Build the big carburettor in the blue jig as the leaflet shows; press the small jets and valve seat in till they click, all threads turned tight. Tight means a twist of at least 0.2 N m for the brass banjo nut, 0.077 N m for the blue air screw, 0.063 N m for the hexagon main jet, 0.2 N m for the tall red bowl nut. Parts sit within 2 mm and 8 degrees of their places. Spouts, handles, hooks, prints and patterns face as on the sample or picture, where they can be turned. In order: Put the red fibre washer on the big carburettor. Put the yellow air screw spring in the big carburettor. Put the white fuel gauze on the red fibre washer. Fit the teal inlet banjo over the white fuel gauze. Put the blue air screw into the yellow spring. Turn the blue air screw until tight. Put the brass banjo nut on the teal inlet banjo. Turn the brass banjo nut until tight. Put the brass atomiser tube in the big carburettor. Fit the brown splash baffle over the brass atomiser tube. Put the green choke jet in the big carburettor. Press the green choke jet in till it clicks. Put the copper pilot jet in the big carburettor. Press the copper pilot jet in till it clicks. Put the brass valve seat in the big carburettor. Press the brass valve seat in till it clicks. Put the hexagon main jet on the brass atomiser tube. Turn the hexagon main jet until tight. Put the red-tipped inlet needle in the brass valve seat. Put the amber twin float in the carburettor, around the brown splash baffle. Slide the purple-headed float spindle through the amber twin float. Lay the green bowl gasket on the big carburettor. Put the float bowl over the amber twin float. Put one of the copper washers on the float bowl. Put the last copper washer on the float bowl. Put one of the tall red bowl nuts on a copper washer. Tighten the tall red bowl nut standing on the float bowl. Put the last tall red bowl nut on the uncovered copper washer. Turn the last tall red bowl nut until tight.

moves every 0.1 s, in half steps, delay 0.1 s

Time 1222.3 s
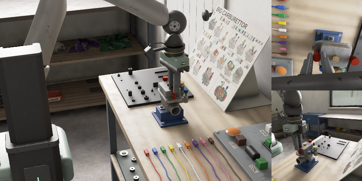C526 R528668586500600499455501589017e445574588

R500498500500482500509
R500498500500448500500
R500500500500410500500
R500500500500394500500
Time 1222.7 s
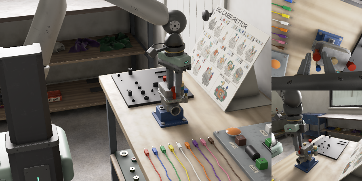C526 R528668586500600500432501573026e445574587

R500500500501390502500e503496476
R500502500501390502500
R499500498500390500500
R498500501500390500500
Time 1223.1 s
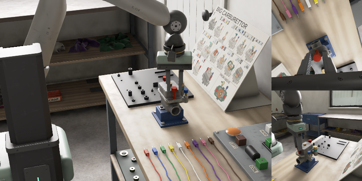C526 R528668586500600500400500499026e445573582

R500500500500390500500
R502500499500390500500
R500500500500390500500
R500500500500390500500
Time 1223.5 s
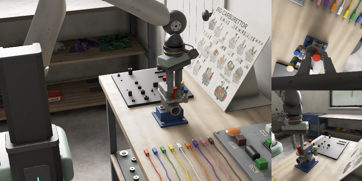C526 R528668586500600500434500425026e445573579

R500502500500390500500
R500502500500390500500
R500500500500390500500e504500482
R500500500500390500500
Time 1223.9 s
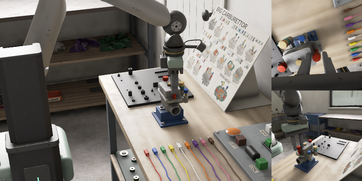C526 R528668586500600500512500401026e446572577

R500500500500390500500
R501500502500390500500
R500500500500390500500
R499500498500390500500
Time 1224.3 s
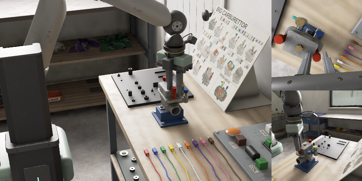C526 R528668586500600500582500442026e446572574

R500500500500390500500
R500500500500390500500
R500500500500390500500e504500482
R500500500500390500500
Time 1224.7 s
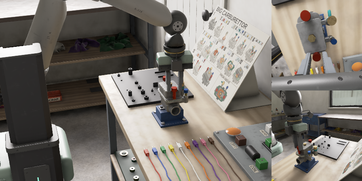C526 R528668586500600500598500522026e447573571

R500500500499390498500
R498500501499390498500
R500500500500390500500
R502500499500390500500
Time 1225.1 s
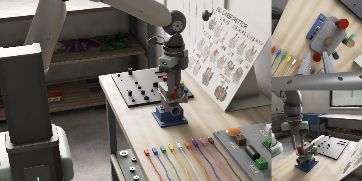C526 R528668586500600500549500587026e447572568

R500500500500398500500
R500500500500438500500
R500500500500478500500
hold
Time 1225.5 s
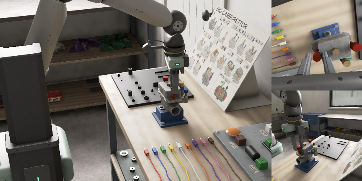C526 R528668586500600500492500600026e448573566

hold
hold
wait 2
R500502500
hold
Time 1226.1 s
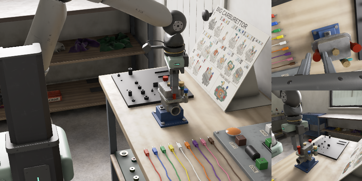C526 R528668586500600500492500600026e448573566

hold
hold
R500500500500506500491
R500500500500518500500
R502500499500554500491e502502499
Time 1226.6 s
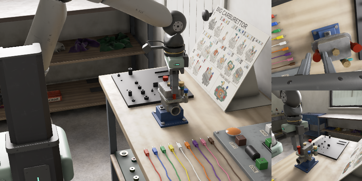C526 R528669586500600500495500600019e448573566

R502500499500590500500
R502500499500606500500
R502500499500610500500
R502500499500610500500
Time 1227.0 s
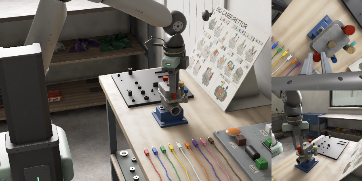C526 R528669586500600500549500587018e448573567

R502500499500610500500
R502500499500610500500
R499498498500610500500
R499498498500612500500
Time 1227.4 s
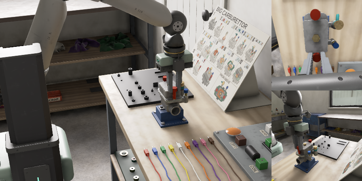C526 R528669586500600500598500522018e447573571

R499496498500612500500
R499494498500610500500e497498506
R500492500500610500500
R500492500500612500500
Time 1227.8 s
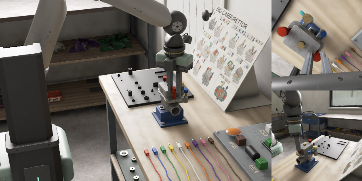C526 R528669586500600500582500443018e447572573

R500492500500614500500
R500492500500614500500
R500492500500612500500
R500494500500612500500
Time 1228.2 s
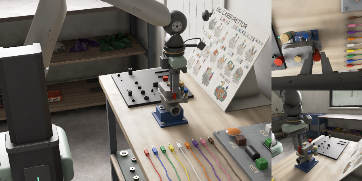C526 R528668586500600500512500401018e446573576

R500496500499612498500e497500506
R500496500499614498500
R500496500500612500500
R500498500500612500500
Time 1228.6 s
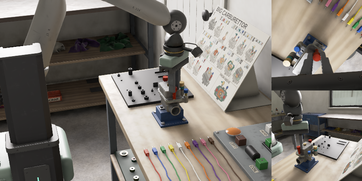C526 R528668586500600500435500424018e445573578

R500498500502614499500
R500498500502612499500
R500498500500612500500
R500498500500612500500
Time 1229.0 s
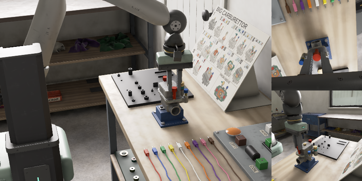C526 R528668586500600500400500498018e445573582

R500500500500612500500e498502513
R500500500500614500500
R500500500500606500500
R500500500500566500500
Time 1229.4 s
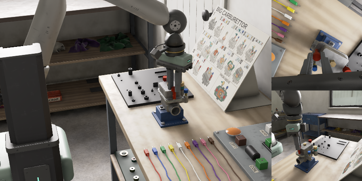C526 R528668586500600500431500573018e445573585

R500500500500524500500
hold
hold
R500498500500500500519
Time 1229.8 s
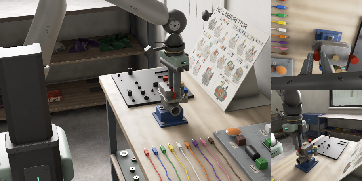C526 R528668586500600500456500590017e444574587

hold
R500496500
R500494500
R500484500
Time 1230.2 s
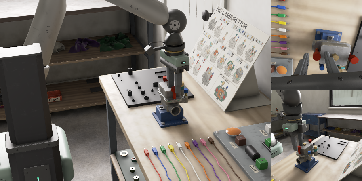C526 R528667586500600500456500590036e444574587

R500472500
R500452500
R500436500
R499420498
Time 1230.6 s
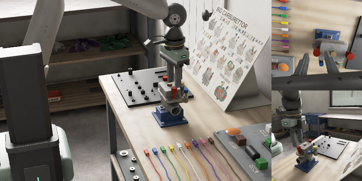C526 R528661586500600500455500590036e442573586

R499412498
R500426500
R501450502
R501476502
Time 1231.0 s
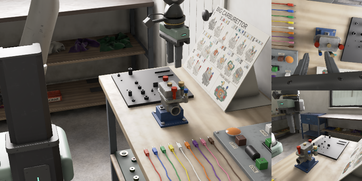C526 R528643586501600500456500590036e438571583

R500492500
hold
hold
hold
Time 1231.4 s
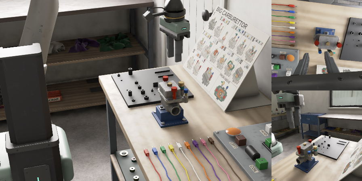C526 R528640586500600500456500590036e438571583

hold
hold
hold
hold
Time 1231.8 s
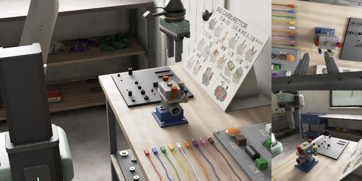C526 R528640586500600500456500590036e438571583

hold
hold
hold
hold
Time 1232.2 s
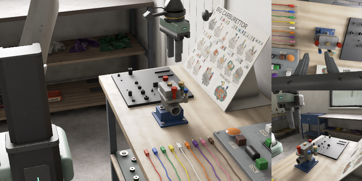C526 R528640586500600500456500590036e438571583

done
